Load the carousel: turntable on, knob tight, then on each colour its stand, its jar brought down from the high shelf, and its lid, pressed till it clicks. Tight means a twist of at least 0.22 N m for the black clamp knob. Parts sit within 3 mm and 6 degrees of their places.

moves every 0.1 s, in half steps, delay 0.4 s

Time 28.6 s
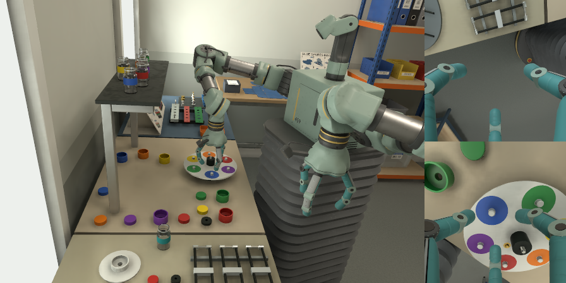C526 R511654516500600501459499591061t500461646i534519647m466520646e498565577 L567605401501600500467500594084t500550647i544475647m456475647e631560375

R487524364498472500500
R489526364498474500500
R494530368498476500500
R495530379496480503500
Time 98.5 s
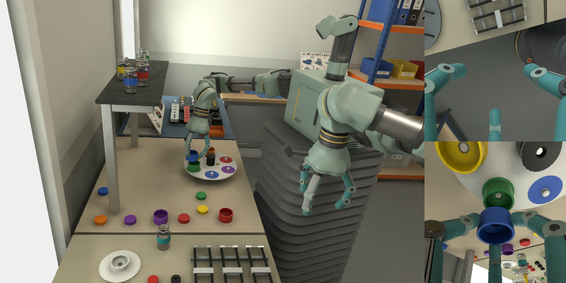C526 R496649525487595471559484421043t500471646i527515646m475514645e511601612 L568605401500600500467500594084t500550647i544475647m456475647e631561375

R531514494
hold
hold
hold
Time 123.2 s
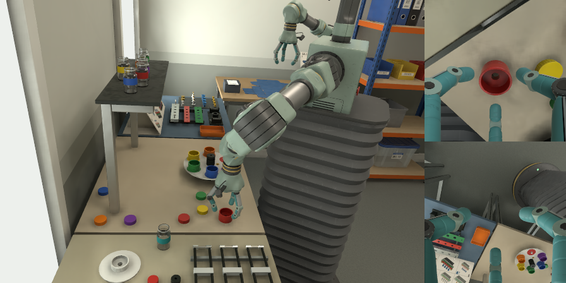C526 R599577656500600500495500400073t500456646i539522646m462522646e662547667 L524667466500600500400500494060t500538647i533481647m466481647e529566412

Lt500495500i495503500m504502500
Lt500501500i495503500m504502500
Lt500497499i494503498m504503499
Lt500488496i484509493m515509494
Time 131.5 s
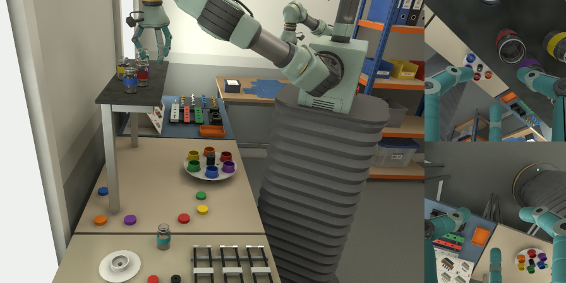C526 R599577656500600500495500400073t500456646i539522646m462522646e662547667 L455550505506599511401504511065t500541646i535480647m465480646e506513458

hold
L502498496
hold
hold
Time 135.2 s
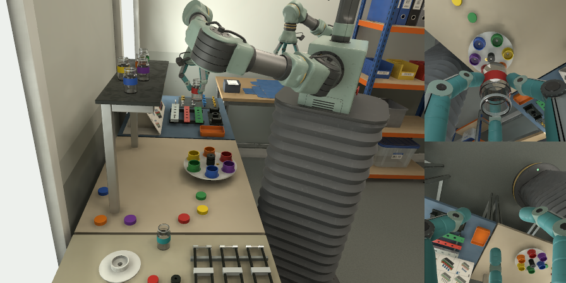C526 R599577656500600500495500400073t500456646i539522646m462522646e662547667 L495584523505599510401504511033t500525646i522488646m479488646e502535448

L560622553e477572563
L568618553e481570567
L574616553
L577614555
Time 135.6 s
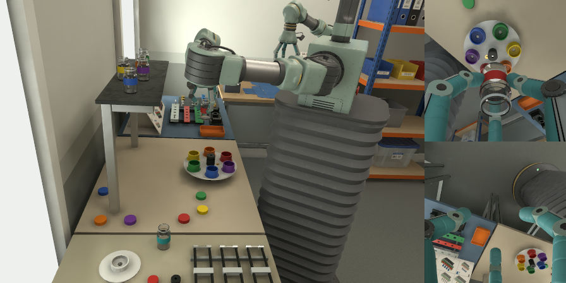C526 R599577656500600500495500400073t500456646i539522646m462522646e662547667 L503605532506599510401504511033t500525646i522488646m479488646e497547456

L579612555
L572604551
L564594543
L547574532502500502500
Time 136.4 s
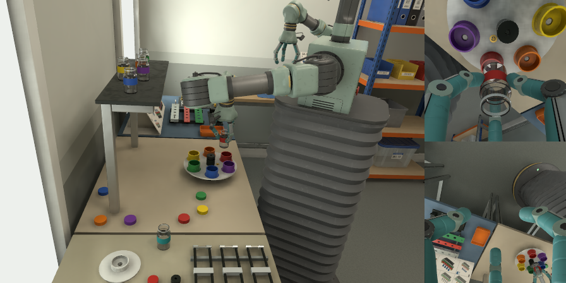C526 R599577656500600500495500400073t500456646i539522646m462522646e662547667 L525641550505599510401504511033t500525646i522488646m479488646e495571480

hold
hold
L502506498498500500500
L502512498496500500500
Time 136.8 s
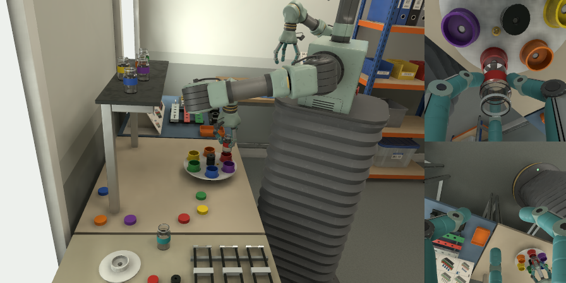C526 R599577656500600500495500400073t500456646i539522646m462522646e662547667 L527645551505599511401504511033t500525646i522488646m479488646e495575482

L502520498
L500520498
L500522496
L500522496
L502520496
L502516496
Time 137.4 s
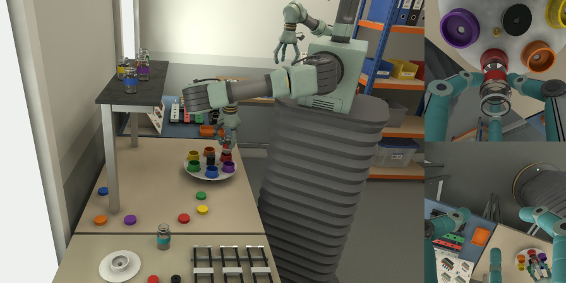C526 R599577656500600500495500400073t500456646i539522646m462522646e662547667 L527648552505599509401504511033t500525646i522488646m479488646e496576483

L502512498
L502510498
hold
hold
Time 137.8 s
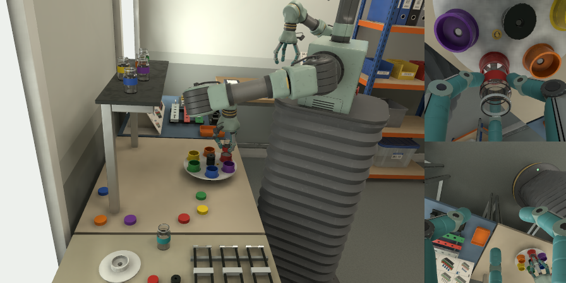C526 R599577656500600500495500400073t500456646i539522646m462522646e662547667 L527651551505599509401504511033t500525646i522488646m479488646e496578483

hold
Lt500493497i490505496m510506496
L500498498t500499500i500500501m501500500
Lt500501500i501499500m499499500
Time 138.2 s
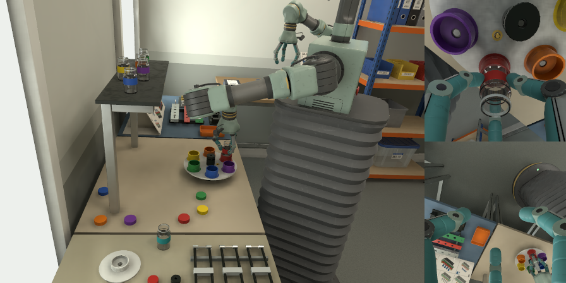C526 R599577656500600500495500400073t500456646i539522646m462522646e662547667 L527653551505599509401504511034t500525646i522488646m478487646e497579483

L500494498t500503500i502499500m498499500
L502478498t500504500i503498500m497499500
L500454498t500509500i507496500m492496500
L498420494500498500500t500512500i511493500m488493500
L490394490500494500500t500510501
L473378485500482498500
L457374478498472498500e486416465
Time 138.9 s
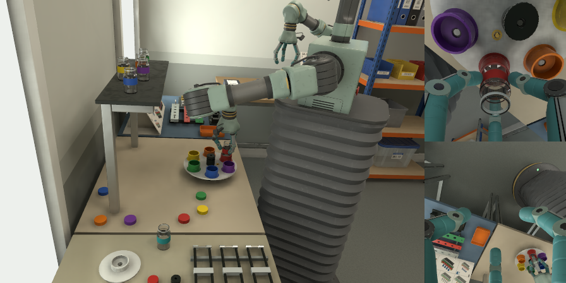C526 R599577656500600500495500400073t500456646i539522646m462522646e662547667 L527649552505599509401504511047t500532646i527485647m473484646e496578483

L443382471498462498500t500501500e492420456
L434390467498456496500
L430400467498452496500
L430406467498452496500
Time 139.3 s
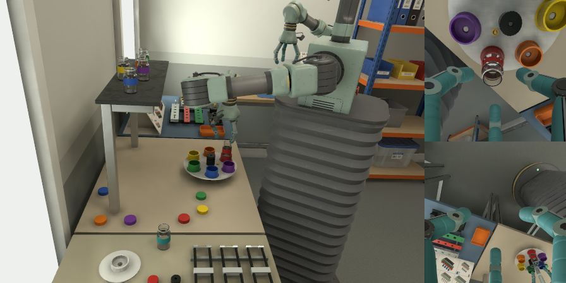C526 R599577656500600500495500400073t500456646i539522646m462522646e662547667 L524632550504599510400504503065t500540647i535480647m465479646e494567480

L432410465498452496500
L434410465498454498500
L434408467498452498500
L436408467498452498500
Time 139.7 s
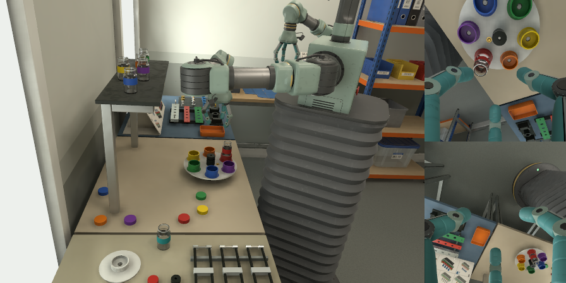C526 R599577656500600500495500400073t500456646i539522646m462522646e662547667 L512615545504599510403506478065t500541647i535480647m464479646e494556471

L436406467500452498500
L436404465500452498500
L434402465500454498500
L434402465500452496500
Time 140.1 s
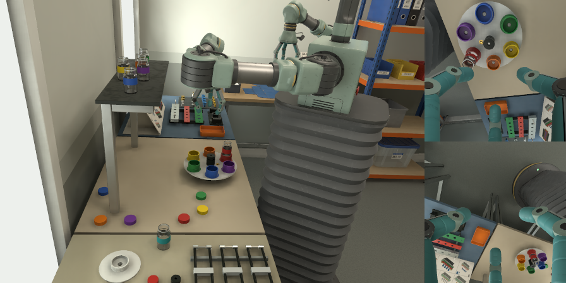C526 R599577656500600500495500400073t500456646i539522646m462522646e662547667 L501601540503600509412507452065t500541647i535480647m464479646e495547464

L432404465500452496500
L430404465500452498500
L426406463500452498500
L420406464500452498500
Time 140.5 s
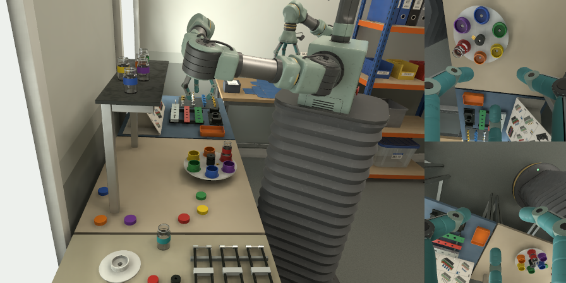C526 R599577656500600500495500400073t500456646i539522646m462522646e662547667 L491585535502599510428508431065t500541647i535480647m464479646e497539460

L414408462502452498500
L406412460502454498500
L398416461502456498500
L392424459502458498500
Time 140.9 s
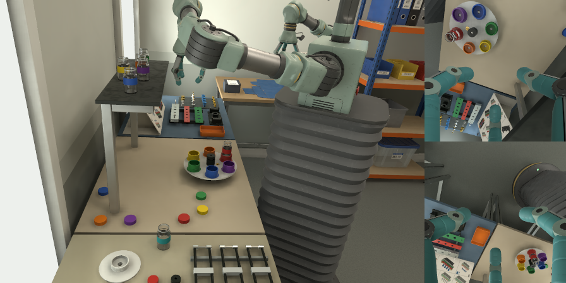C526 R599577656500600500495500400073t500456646i539522646m462522646e662547667 L478570529501599511450510414065t500541647i535480647m464479646e499530459

L394438461502462498500
L402454464502470500500
L423470473500478500500
L445480480
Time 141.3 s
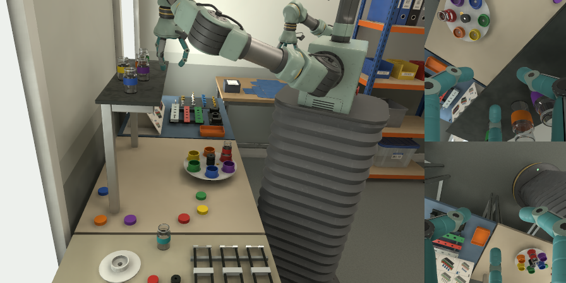C526 R599577656500600500495500400073t500456646i539522646m462522646e662547667 L460555523500599512476512404065t500541647i535480647m464479646e501522462

L469490487
L486494491500498502500
hold
L502498496
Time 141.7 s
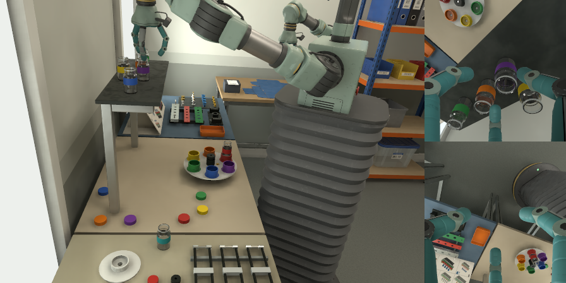C526 R599577656500600500495500400073t500456646i539522646m462522646e662547667 L448551519500599512488512402065t500541647i535480647m464479646e501517471

hold
hold
L502510498t500495500i496503500m504502500
L504522498500498500500
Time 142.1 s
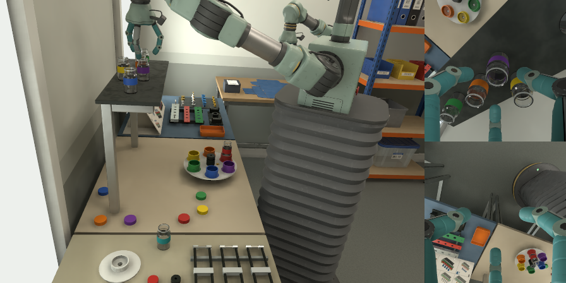C526 R599577656500600500495500400073t500456646i539522646m462522646e662547667 L446550518499599512488512401065t500541647i535480647m464479646e501516473

L504536496t500495500i496503500
L504544496t500495500i495502500m504502500
L502546496t500495500i495502500m504502500
L502542496t500495500i495502500m504502500
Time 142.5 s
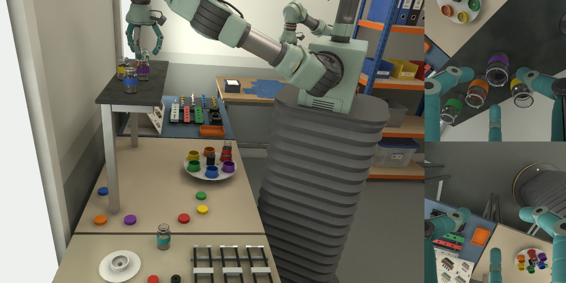C526 R599577656500600500495500400073t500456646i539522646m462522646e662547667 L446551518499599512489512401060t500537647i533481647m466480646e500517472

L502536498t500495500i496503500m504502500
L504526498t500495500i496503500m503502500
L504518498t500495500i496503500m503502500
Lt500495500i496502500m503502500
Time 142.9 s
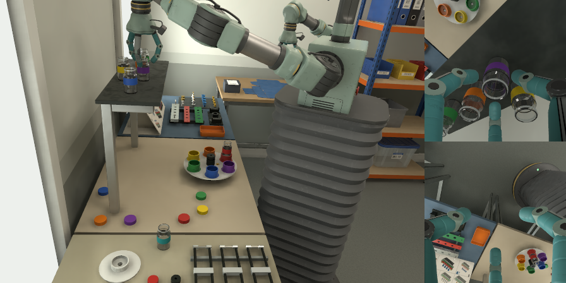C526 R599577656500600500495500400073t500456646i539522646m462522646e662547667 L446559518499599512489512401049t500532647i528484647m471483646e499522469

L502504498t500495500i495502500m503502500
Lt500499500i499500500m503502501
L502500498t500501500m503502501
L504494498t500495498i494504497m504503498
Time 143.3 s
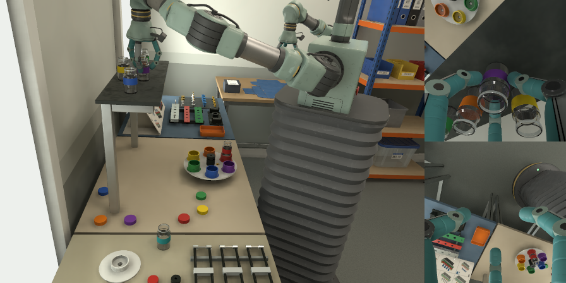C526 R599577656500600500495500400073t500456646i539522646m462522646e662547667 L446563518499599512489512401039t500526647i524487647m474485646e499525467

L508480500t500488496i487508494m511506495
L518464501500504500500t500486495i484510493m513508493
L548458506500508500500
L581462512500514502500
L611488517500518500500
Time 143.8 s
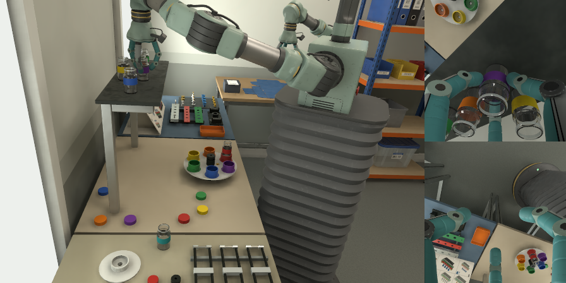C526 R599577656500600500495500400073t500456646i539522646m462522646e662547667 L446563518499599512489512401036t500525647i522487646m476486647e499524467

L625512520500520500500
L629542522500520500500t500487494i484510492m515508493
L625562524500520498500t500485493i482511491m517510492
L617580525500520498500t500483492i480512489m518511491
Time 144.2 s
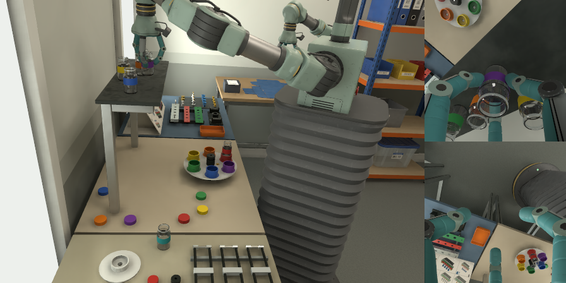C526 R599577656500600500495500400073t500456646i539522646m462522646e662547667 L454557520499599512484512402034t500523647i521487646m477486646e501522463

L607592523500520498500t500484493i480512490
L599602522502520498500
L593608520502518498500m518511491
L587614518502518498500
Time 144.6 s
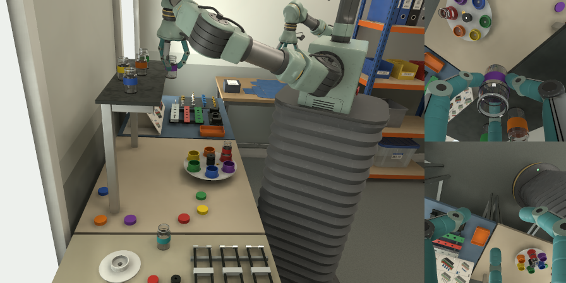C526 R599577656500600500495500400073t500456646i539522646m462522646e662547667 L474564524500599512473511404033t500523646i521487646m477486646e500529455

L581618516500516498500
L575622515500516500500
L571624513500516500500
L569626511502516500500
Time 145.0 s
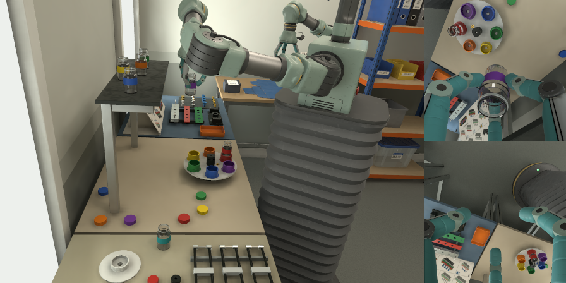C526 R599577656500600500495500400073t500456646i539522646m462522646e662547667 L490581528502599512463511408033t500523646i521487646m477486646e499540454

L566628507502516498500
L566628503502516498500
L568628501502516500500
L572624497502516500500e509578512
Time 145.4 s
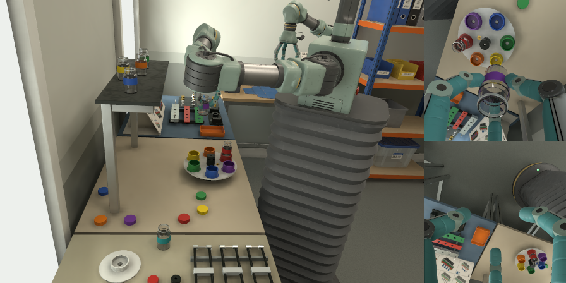C526 R599577656500600500495500400073t500456646i539522646m462522646e662547667 L502601531503599511455511411033t500523646i521487646m477486646e497553455

L576620495502514500500e511576514
L576606493500510500500e511570516
L574592493500508500500e511566516
L560568495e509552514
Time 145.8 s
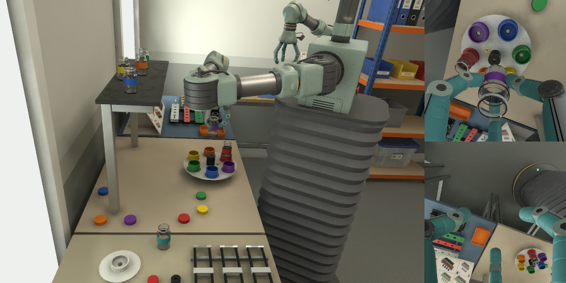C526 R599577656500600500495500400073t500456646i539522646m462522646e662547667 L512623532504599511447512416033t500523646i521487646m477486646e498566457

L544546496502504500500t500487494i483511492m515509493
L526524495t500489496i486509494m512508495
hold
hold
